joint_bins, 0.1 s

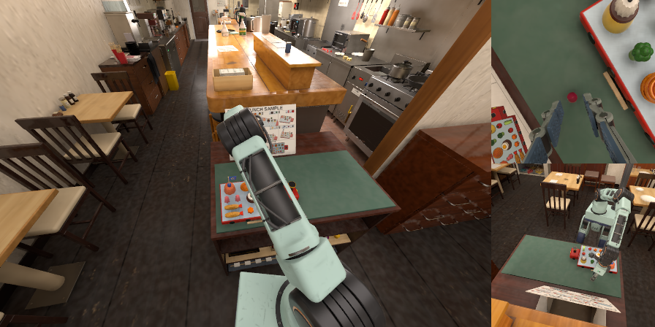R joints -35 62 -30 65 21 62 100, 627 173 67, -1 -15 -99, -100 4 0, 36. Torso joints 369. Base. Camera 1 142 708, 70 6 -71, 8 -100 0

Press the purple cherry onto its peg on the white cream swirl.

136 123 135 134 134 123 115 67 128 128 128 128
